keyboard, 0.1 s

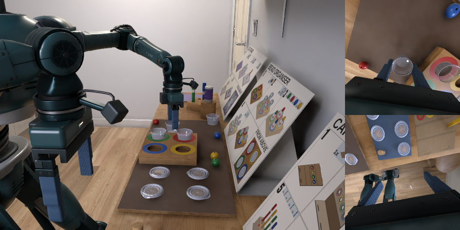R -155 261 407, 1 100 1, -7 1 -100, 110. L 0 388 1020, -1 100 -1, 24 0 -97, 50. Base. Camera 1240, 0 33 94, 100 0 0

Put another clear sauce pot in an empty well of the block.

L> a2 r15 s8 x1
